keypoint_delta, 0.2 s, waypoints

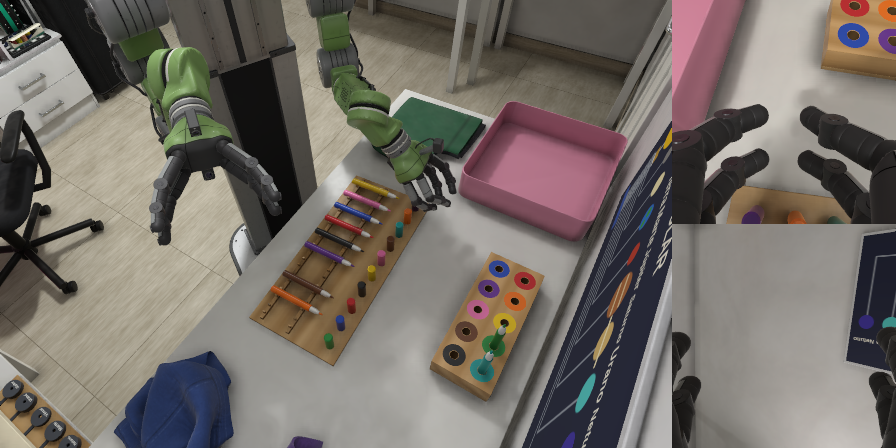R -186 449 363, 33 21 -92, 93 10 35, 126, tips 18 -74 147, 18 74 147, -18 74 147, -18 -74 147. L 173 765 637, 60 75 -28, -42 0 -91, 21, tips 18 18 146, 18 -19 147, -18 -19 147, -18 19 146. Base. Camera 1634, -6 80 60, 100 7 0

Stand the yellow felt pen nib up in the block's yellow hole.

R500500500r500500500 L486492520457530512463530519t500500500i500500499m500500499r500500500 B500500500
